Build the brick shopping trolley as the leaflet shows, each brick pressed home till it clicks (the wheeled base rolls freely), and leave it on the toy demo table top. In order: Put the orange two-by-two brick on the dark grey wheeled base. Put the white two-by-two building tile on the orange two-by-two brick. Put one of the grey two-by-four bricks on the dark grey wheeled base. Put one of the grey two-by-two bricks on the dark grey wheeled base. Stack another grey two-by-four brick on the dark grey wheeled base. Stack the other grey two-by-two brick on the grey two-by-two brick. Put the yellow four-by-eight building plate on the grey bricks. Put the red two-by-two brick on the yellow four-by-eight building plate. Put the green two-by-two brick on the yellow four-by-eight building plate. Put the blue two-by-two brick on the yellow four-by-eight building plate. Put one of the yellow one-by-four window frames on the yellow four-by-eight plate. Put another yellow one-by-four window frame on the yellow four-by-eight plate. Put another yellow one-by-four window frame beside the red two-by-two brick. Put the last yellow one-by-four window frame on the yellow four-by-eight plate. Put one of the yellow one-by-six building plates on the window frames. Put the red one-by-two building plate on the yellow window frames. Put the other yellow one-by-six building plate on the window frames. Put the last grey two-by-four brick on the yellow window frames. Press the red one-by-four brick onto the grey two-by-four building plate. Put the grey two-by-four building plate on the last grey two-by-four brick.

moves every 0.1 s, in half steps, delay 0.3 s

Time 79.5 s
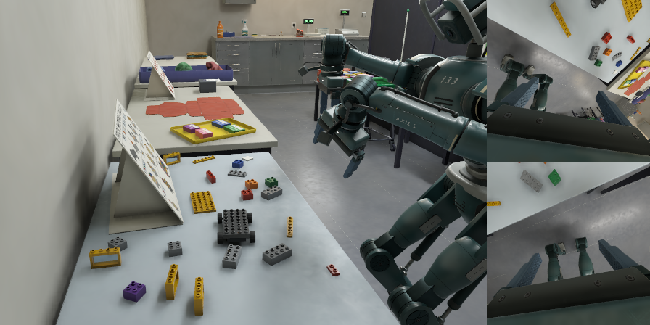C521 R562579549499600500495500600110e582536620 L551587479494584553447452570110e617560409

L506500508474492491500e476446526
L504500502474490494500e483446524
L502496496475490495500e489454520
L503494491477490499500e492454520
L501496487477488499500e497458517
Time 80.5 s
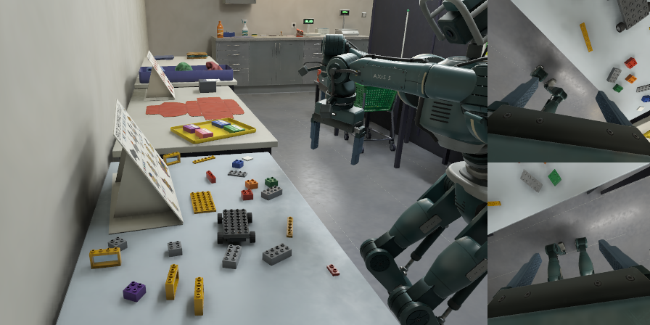C521 R562579549500600500495500600110e582536620 L553587481501599511431493572110e606534421

L500496493491494501500e502484506
L499498496
L498498497
hold
L502500499
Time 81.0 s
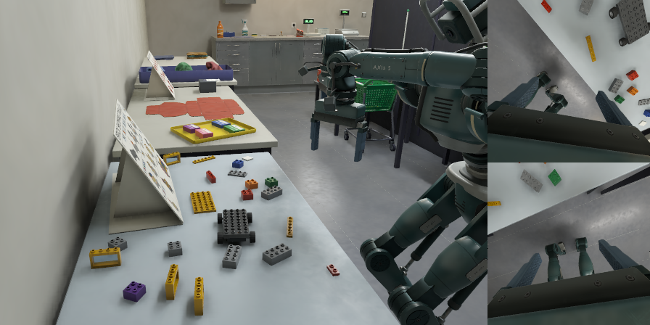C521 R562579549499600500495500600110e582536620 L554586478500600500426500568110e606527424

hold
hold
R506488505
R516478516
R539480536
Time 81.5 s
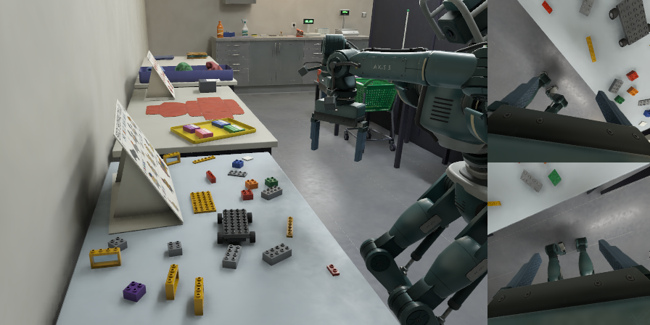C521 R562579549499600500495500600110e582536620 L554585478500600500426500568110e607527424

R559488554
R567496566
R565498562
R552500547501500497500
R533500531
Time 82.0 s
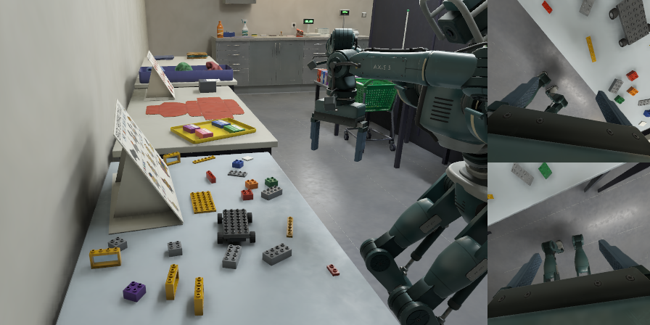C521 R571575558499600500495500600110e586535628 L554585478500600501426500568110e607527424

R517500515
hold
hold
hold
B501501499
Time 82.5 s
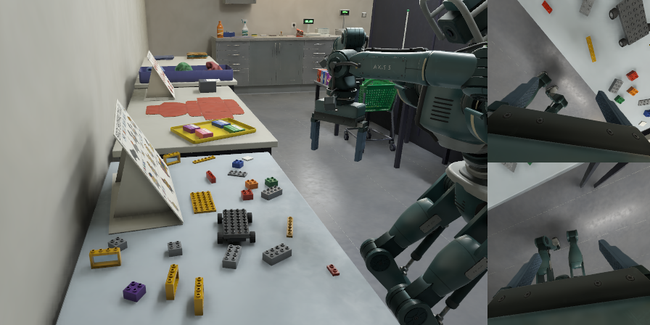C521 R581575567500600500495500600110e593537639 L554585478500600501426500568110e607527424

B505505497
B511510494
B517516491
B523521489
B528526486
B531529484
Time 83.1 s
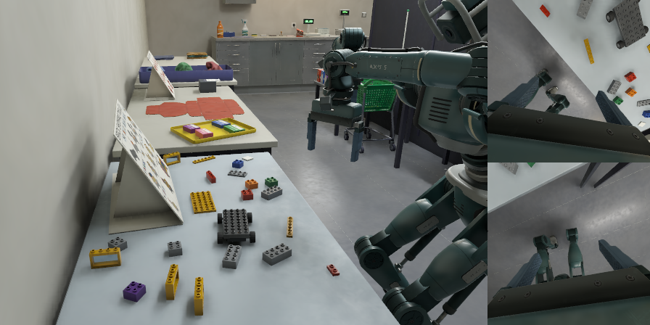C521 R579575565500600500497500600110e592537638 L550585476500600500427500568110e603527423

B534532482
B537533481
B539535479
B539536480
B538536480
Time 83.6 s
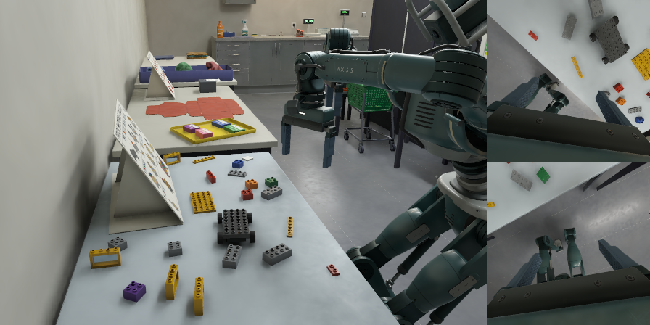C521 R567575555500600500502500600110e583537627 L534585468500600500431500572110e583527411

R500500500 L500500500 B537534481
B535532481
L499500503498500501500 B532529483
L500500500 B528526485
B524522488
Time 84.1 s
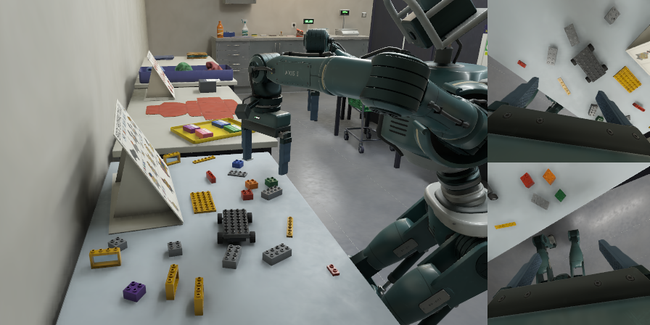C521 R548575543500600500509500600110e570537613 L509585459500600501436500577110e554527398

B519517490
B513512493
B507507496
hold
hold
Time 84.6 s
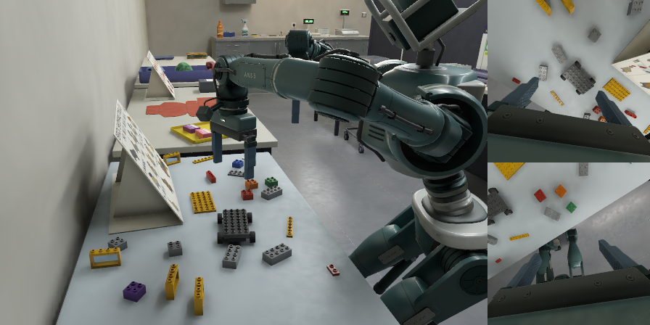C521 R534575535500600500515500599110e561537604 L490586453500600500441500581110e533527391

hold
hold
hold
L502504513
L506508530
L512520553502502499500
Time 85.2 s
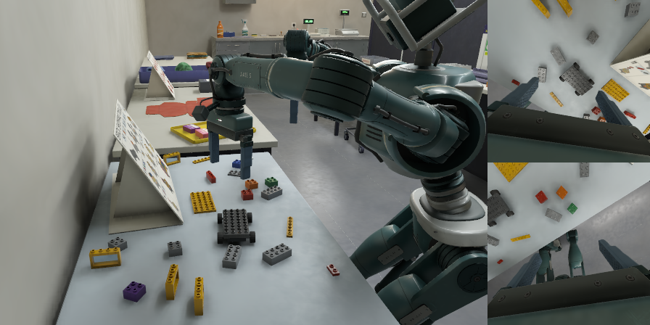C521 R534575534500600500515500599110e560537603 L489585453500600500441500581110e530527390

L515534572504502495460
L518544587504504492460
L518548594508506490460e464512568
L518550597509506489460
L518552597508506490464
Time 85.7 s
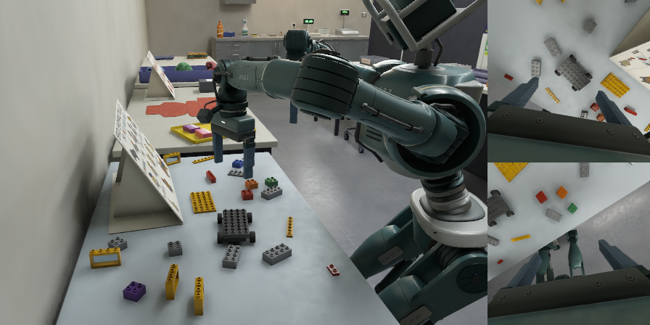C521 R534575534500600500515500599110e560537603 L490589461501600501442500581110e525528396

L518550597508508490500
L517548595509508489500
L515548596508506487500e480538581
L513548597508506487500
L513546600508506490500
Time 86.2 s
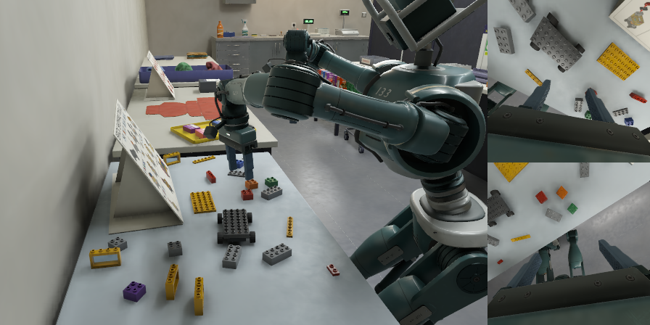C521 R533575534500600500515500599110e560537603 L496603489512599507447501585063e516534416

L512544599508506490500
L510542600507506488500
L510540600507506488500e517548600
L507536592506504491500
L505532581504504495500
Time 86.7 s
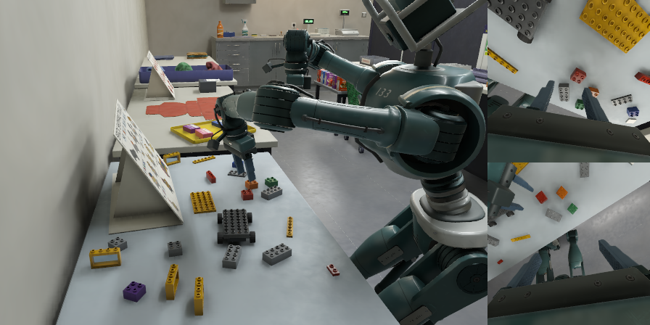C521 R533575534500600500515500599110e560537603 L500616516523596512452500588054e513547440

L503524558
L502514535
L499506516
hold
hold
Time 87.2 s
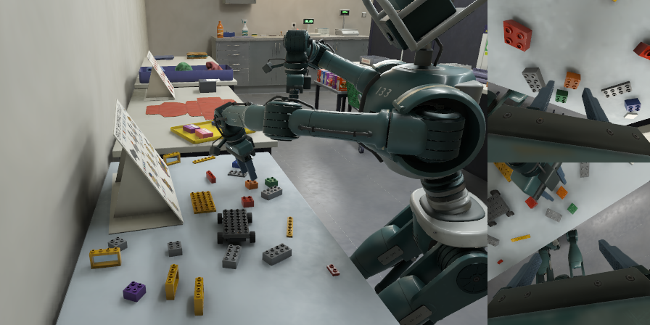C521 R533575535500600500515500599110e560537603 L502625538531594515456501590054e519559465

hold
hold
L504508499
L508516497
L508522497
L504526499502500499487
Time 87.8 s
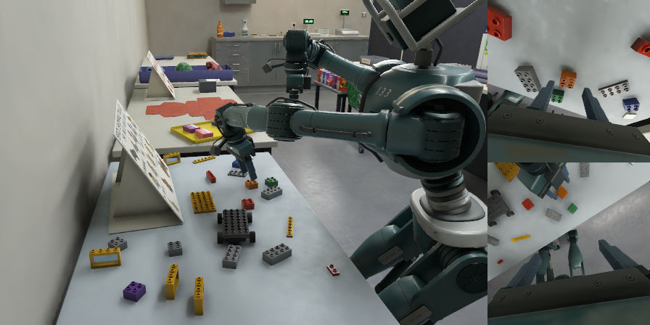C521 R533575534500600500515500599110e560537603 L502626540531594515455500589054e521560467

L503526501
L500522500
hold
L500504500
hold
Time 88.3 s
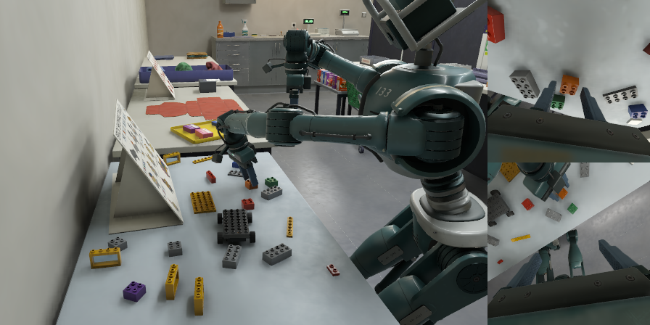C521 R533575534500600500515500599110e560537603 L503632540531594515455500589043e520563467

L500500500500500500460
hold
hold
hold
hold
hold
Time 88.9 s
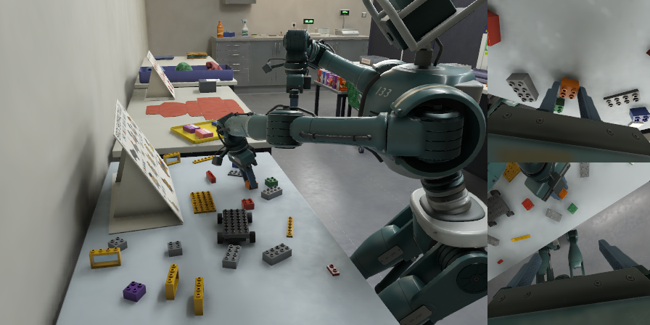C521 R533575534500600500515500599110e560537603 L503633540531594515455500589032e521564467

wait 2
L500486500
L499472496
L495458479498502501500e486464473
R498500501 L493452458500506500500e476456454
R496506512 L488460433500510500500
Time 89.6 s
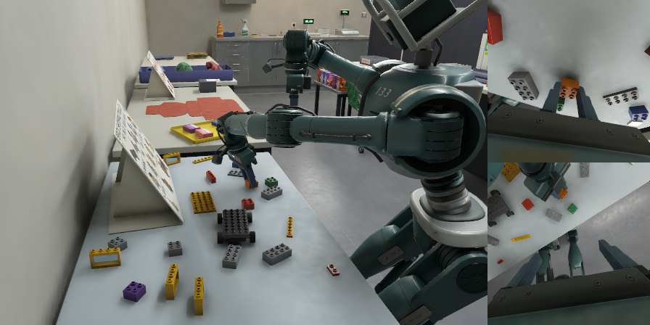C521 R533575534500600500515500599110e560537603 L503631540531594516455500589030e521564467

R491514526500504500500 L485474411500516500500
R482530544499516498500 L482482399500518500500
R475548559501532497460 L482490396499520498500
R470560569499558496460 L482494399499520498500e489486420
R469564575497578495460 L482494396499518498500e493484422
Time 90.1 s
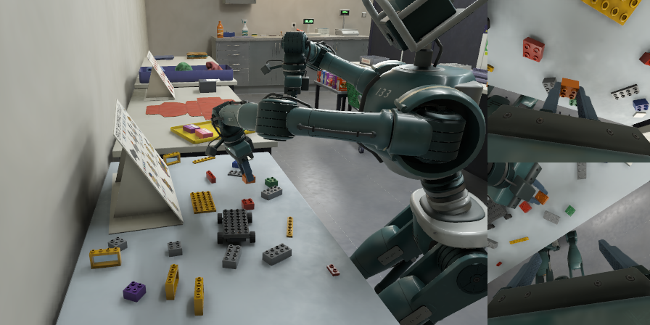C521 R532577538500600500518500598110e561538605 L500621523531594513464499593030e514555452

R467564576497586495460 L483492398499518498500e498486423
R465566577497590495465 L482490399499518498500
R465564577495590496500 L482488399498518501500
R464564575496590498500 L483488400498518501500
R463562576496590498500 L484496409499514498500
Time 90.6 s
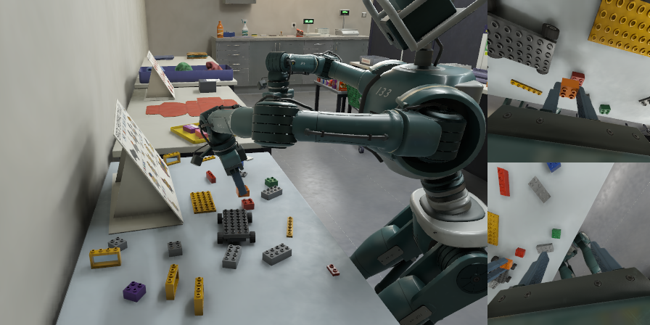C521 R524594558504600496573500569076e572548613 L496619496534594507480499598030e512551429

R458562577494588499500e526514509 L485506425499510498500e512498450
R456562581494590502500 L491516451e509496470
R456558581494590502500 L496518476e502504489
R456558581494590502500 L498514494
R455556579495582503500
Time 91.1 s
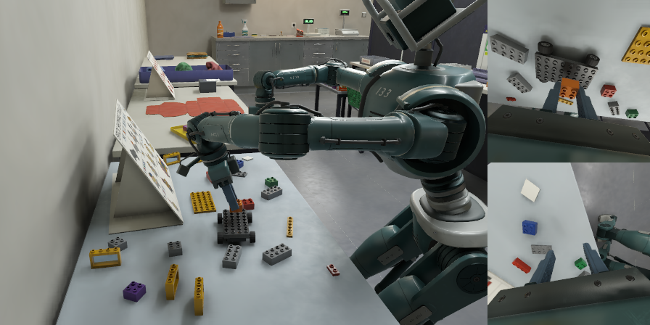C521 R513612579500599488600499491055e581554617 L491619472534594503493500600030e514550411

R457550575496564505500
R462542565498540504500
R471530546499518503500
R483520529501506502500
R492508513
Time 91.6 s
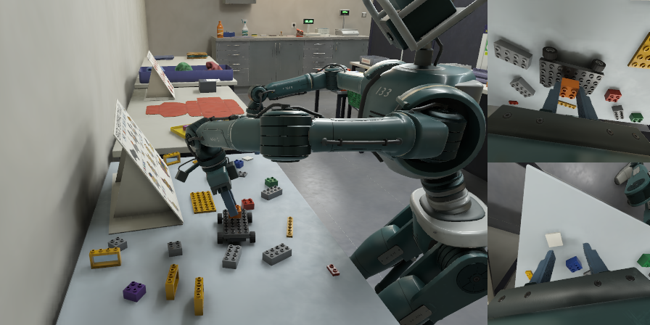C521 R502626601488599488569499428055e582559618 L491621470534594502493500600030e514551409

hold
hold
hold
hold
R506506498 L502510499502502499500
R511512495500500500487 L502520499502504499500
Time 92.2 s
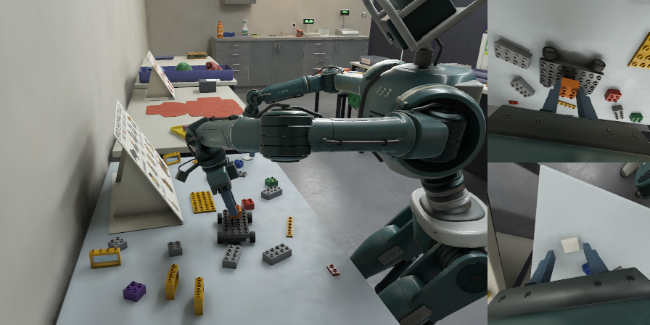C521 R499630606487598489565500424055e580560617 L491621470534594502493500600030e514551410

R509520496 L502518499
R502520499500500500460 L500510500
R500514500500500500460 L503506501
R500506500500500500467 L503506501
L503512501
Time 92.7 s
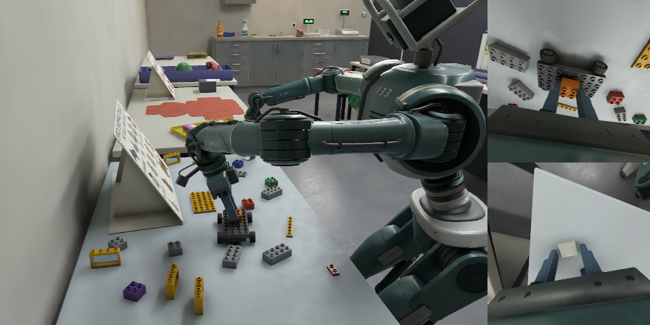C521 R501633606487598489565500424037e581561617 L492624470535594502495499600030e514552410

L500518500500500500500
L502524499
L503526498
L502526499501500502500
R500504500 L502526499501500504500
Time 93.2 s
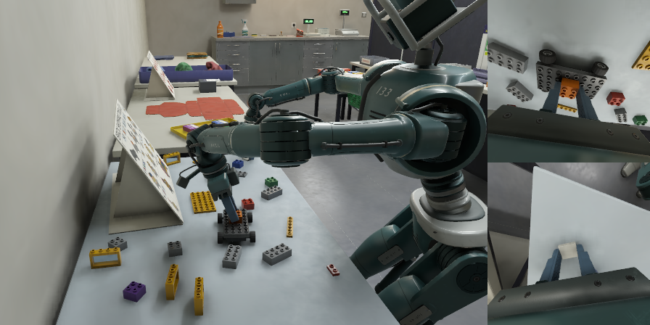C521 R500634606486598489566500424031e580561617 L492625471535594503495499600030e514553410

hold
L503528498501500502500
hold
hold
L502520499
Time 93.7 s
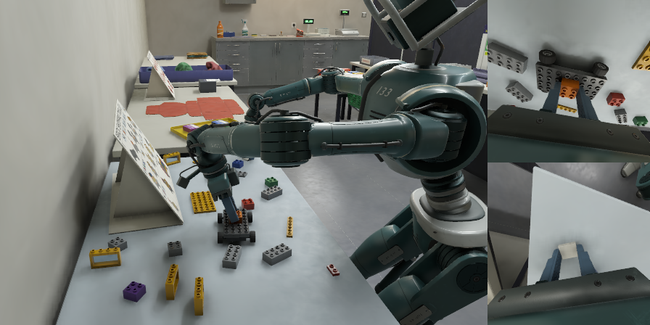C521 R500634606486598489566500424031e580561617 L492625471534594503495499600030e514553410

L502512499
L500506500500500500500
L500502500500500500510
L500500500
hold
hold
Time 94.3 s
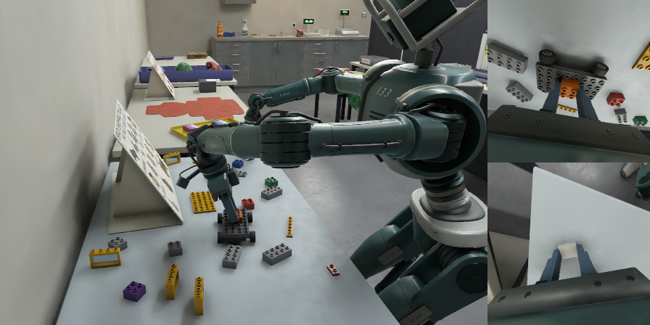C521 R500634606487598489566500424031e580562617 L492625471535594503495499600030e514554410

R500502500 L498498501
R501494497 L498488501
R502484489 L500476500
R502474467500496500500 L505466494500502500500e505478489
R504468442500492500500 L513466487499506503540e508472483
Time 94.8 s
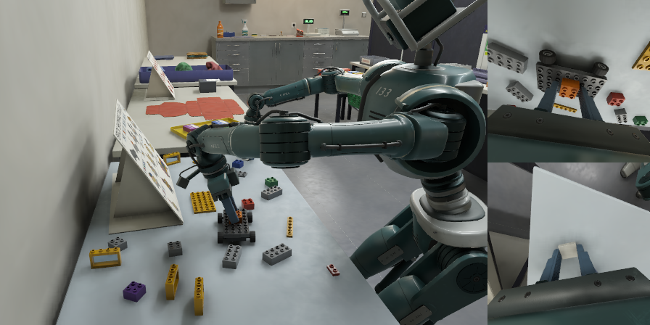C521 R500634605487598489566500424031e580561617 L492625471535594503495499600040e514554410

R504466417500480500500 L526480470500522510540
R505464405500464500500 L539498454500542514540
R504464396500448500500e465486488 L549510440502560521535
R505466395499438498500e457484483 L555516431505572525500
R505468395499432498500 L559518430510576525500
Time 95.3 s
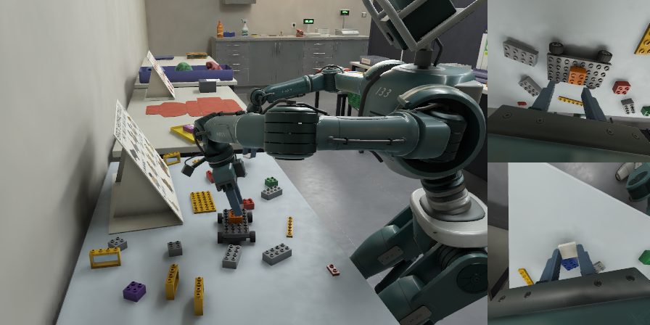C521 R501626591488598487573500432031e580560617 L496618466530595499506499600055e516548405

R505470395500432500500 L559516433513574523500
R503472394500432500500 L554518441512564518500
R501474395500432500500 L548520453511550512500e559508433
R498478395499432498500 L533522470506530505500e537508462
R495482394497432499500 L517520486502512503500
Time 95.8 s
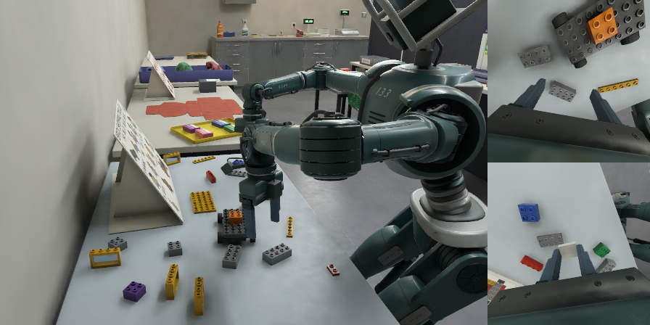C521 R502617562497599484599500485031e569557612 L511622448505600496566500575086e528548383

R494488395498434501500 L507514495
R493492394500434500500e431490428
R488496394500434500500
R486498395498432501500
R486504395498432501500
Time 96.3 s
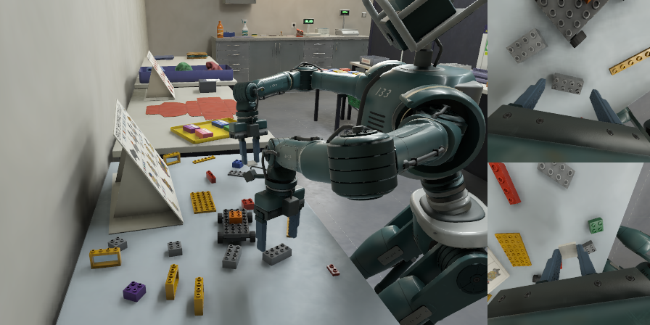C521 R502612534508599485588500547031e551556599 L517626443499600500579501561086e537550373

R484510395500432500500 L500500500
R482512396500432500500
R482514396498432501500
R482516396498438501500
R480518397498448501500
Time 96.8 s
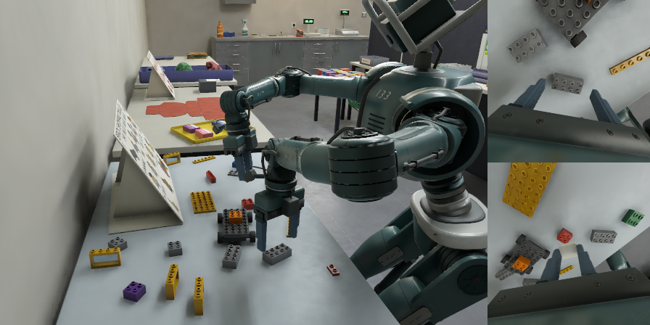C521 R498613505516598493543499590031e534556573 L517626443499600500579501561086e537551373

R483520405498464501500
R485518418498478501500
R488512440
R493508461
R496506483
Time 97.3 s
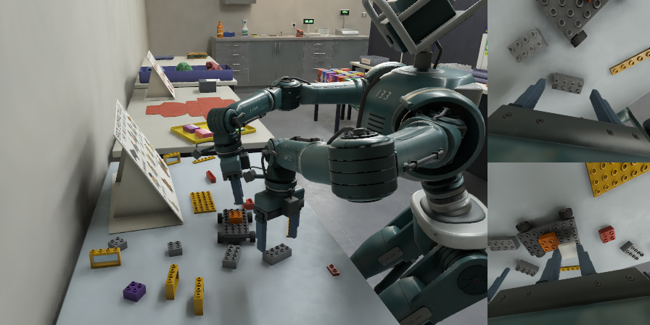C521 R493618478518598501498500600031e528559541 L517626443500600500579500561086e537551373

hold
hold
hold
hold
hold
hold
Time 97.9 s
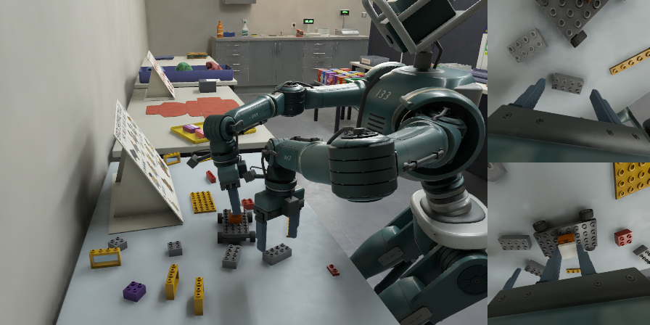C521 R492619471518598501495500600031e529560529 L517626443500600500579500561086e537551373

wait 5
R494500499501498502500 L501514497
R492502498 L499530496500502500487
R493504497 L499536496
R499506498 L501532497500500500460
R503506501 L500520500500500500460
R504506499 L500508500500500500460
R502512499 L500506500500500500490
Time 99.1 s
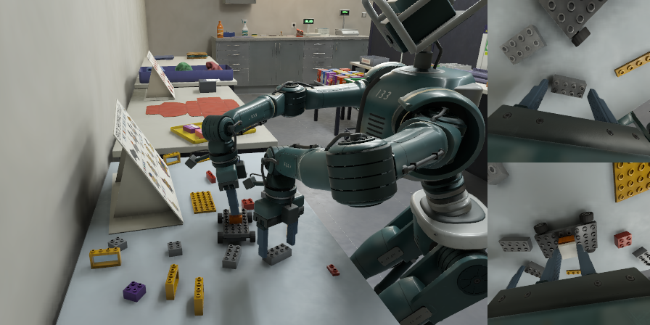C521 R491619471517599501495499600031e530561528 L517630442500600500580500561076e537553373

R500518500 L500506500500500500490
R500524500501500497500 L500506500500500500490
R502524499
R500526500498500501500 L499506498
R500528500498500504500
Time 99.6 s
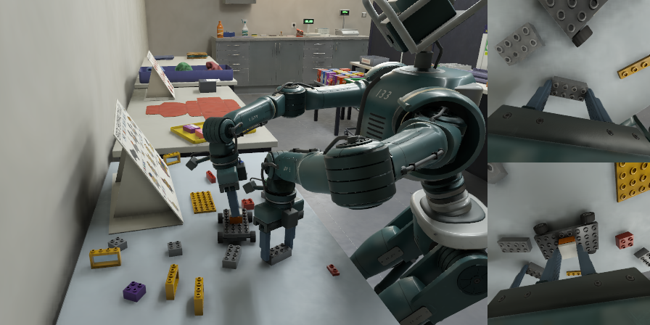C521 R491621471517599501495500600031e530561528 L517633442499600500580500561062e536554374

R500528500
R500528500500500500500
hold
hold
hold
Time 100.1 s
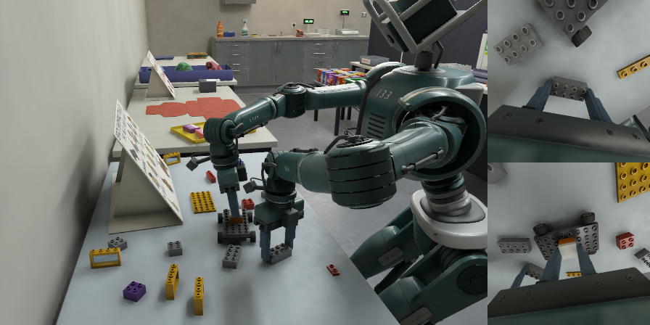C521 R491621471516599501495499600031e530561528 L517633442499600500580500561062e536554374

R501520502
R500512500
R500506500
R500502500500500500510
R500500500
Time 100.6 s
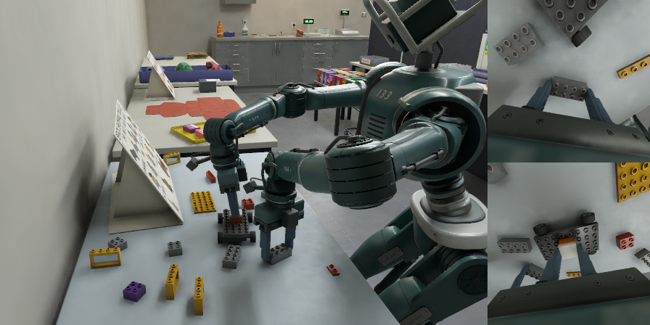C521 R491621471516599502495499600031e530561528 L517633442499600500580500561062e536554374

hold
hold
R500498500
R500488500
R501474504
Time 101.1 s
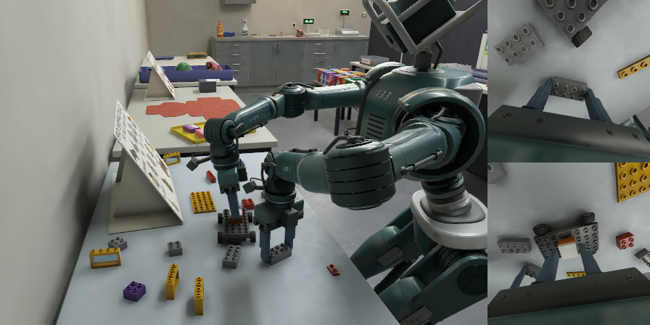C521 R491621471516599502495499600041e530561528 L517633442499600500580500561062e536554374

R506462520
R513460540501500502500 L500504500
R521470563501500504500 L498494501
R529484582499500506500 L495480506
R533494594499500506500 L483460524500508500500
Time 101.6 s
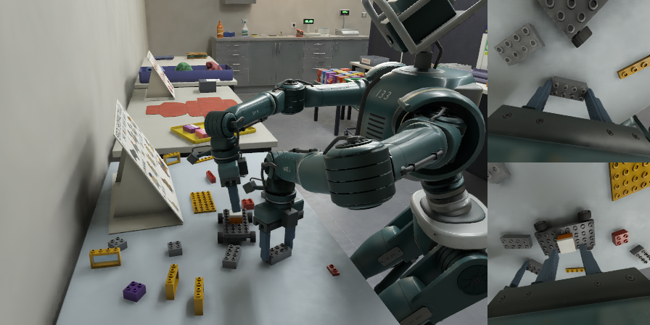C521 R492616473515599502495499600041e529558531 L517633442499600500580500561062e536554374

R533502598499500506500 L468450541499516498500
R532506597500500507500 L453444559499526498500
R532506597500500507500 L447442571500534500500e452464564
R534504596499500506500 L444446577500538500500
R534504596499500506500 L442456581500540500500
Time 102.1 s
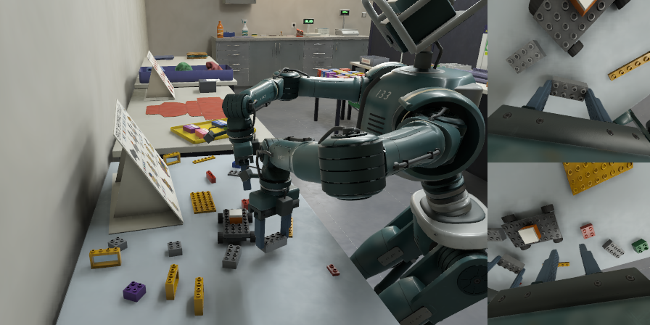C521 R499611494510600501495500600041e530555559 L513626447500600500583500556062e533551377

R533504594500500507500 L442474588500540500500
R533502594500500507500 L447494592501538502500
R530502586501500504500 L463520584501532502500
R526502574 L478538566501524502500e476516567
R518500551500500500500e539492539 L489542537500514500500
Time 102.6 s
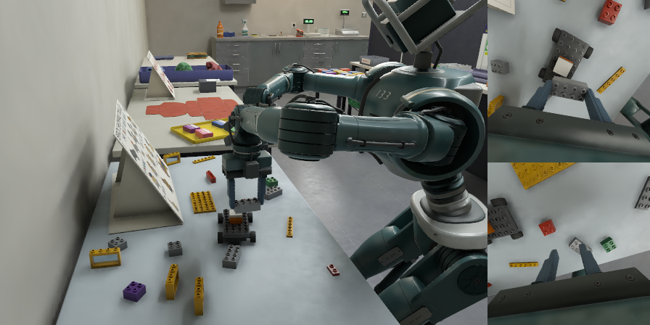C521 R508613520502600500495500600041e541555587 L497614468500600500597500524062e520544398

R513500533e526490524 L494536516
R506500515e512496511 L498522504
Re502504503
R500500500
hold
